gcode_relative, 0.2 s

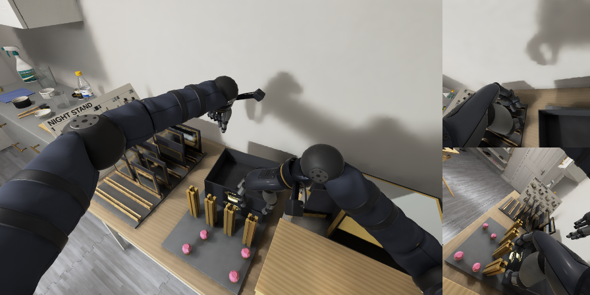R 437 -92 221, 0 0 -100, 51 86 0, 42, tips 15 18 124, 24 75 125, 7 76 126, -10 40 66, -21 39 60. L 732 -14 269, 5 2 -100, -99 -10 -6, 17, tips 15 -31 125, 24 -63 126, 6 -63 126, -10 -40 66, -22 -39 59. Base. Head -1 40. Camera 136 -1 679, 76 -1 -65, -1 -100 0

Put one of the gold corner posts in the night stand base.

T1 G91 G1 X0.6 Y0.6 Z-24.7 A0.1 B0.2 C0.4 S42.3
T2 G91 G1 X0.0 Y0.0 Z0.0 A0.0 B0.0 C0.0 S16.8
